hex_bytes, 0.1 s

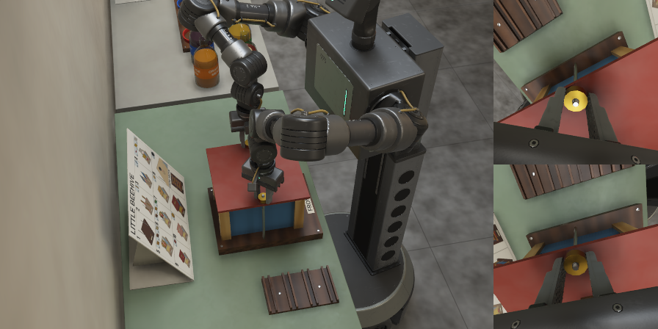R -34 1390 1387, 0 100 0, 99 0 14, 29. L 5 1390 1166, 0 100 0, -85 0 53, 29. Base. Camera 2382, -2 73 68, 100 3 0

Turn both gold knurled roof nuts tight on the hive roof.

7FF7FD7F47FF80080F9EF80080080080280080F9EF800800800
